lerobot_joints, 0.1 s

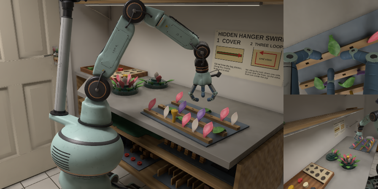R joints 53 13 104 17 49 95, 303 -377 84, 14 -7 -99, -92 -38 -10, 47, tips 0 -32 132, 28 16 132, -27 16 133. Torso joints 167. Base. Camera -830 -818 499, 77 55 -32, 59 -81 2
{"j1.pos": 53.5, "j2.pos": 13.0, "j3.pos": 104.0, "j4.pos": 17.0, "j5.pos": 49.4, "j6.pos": 95.2, "grip.pos": 33, "thumb_x.pos": 0.0, "thumb_y.pos": -31.5, "thumb_z.pos": 132.4, "index_x.pos": 27.5, "index_y.pos": 16.1, "index_z.pos": 132.3, "middle_x.pos": -26.9, "middle_y.pos": 15.9, "middle_z.pos": 132.6, "t1.pos": 167.5, "forward.pos": 0.0, "left.pos": 0.0, "turn_left.pos": 0.0}

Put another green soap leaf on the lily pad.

{"j1.pos": 54.0, "j2.pos": 14.8, "j3.pos": 103.9, "j4.pos": 17.2, "j5.pos": 47.4, "j6.pos": 94.1, "grip.pos": 33, "thumb_x.pos": 0.0, "thumb_y.pos": -31.2, "thumb_z.pos": 132.2, "index_x.pos": 27.7, "index_y.pos": 16.0, "index_z.pos": 132.2, "middle_x.pos": -27.0, "middle_y.pos": 16.0, "middle_z.pos": 132.5, "t1.pos": 167.4, "forward.pos": 0.0, "left.pos": 0.2, "turn_left.pos": 0.0}
